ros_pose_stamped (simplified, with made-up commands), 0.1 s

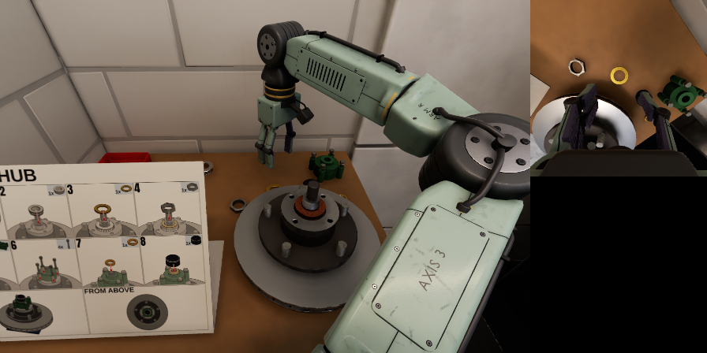R 750 8 138, 1 0 -100, 74 -67 1, 69. Base. Camera 240 6 490, 76 5 -64, 7 -100 0
pose: {position: {x: 0.7500, y: 0.0080, z: 0.1379}, orientation: {x: 0.915, y: 0.404, z: 0.003, w: 0.002}}
gripper: {position: 0.0689}
base: {forward: 0.0000, left: 0.0000, turn_left: 0.000}

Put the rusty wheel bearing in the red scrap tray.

pose: {position: {x: 0.7382, y: 0.0042, z: 0.1749}, orientation: {x: 0.945, y: 0.327, z: -0.001, w: 0.001}}
base: {forward: -0.0001, left: 0.0000, turn_left: 0.000}
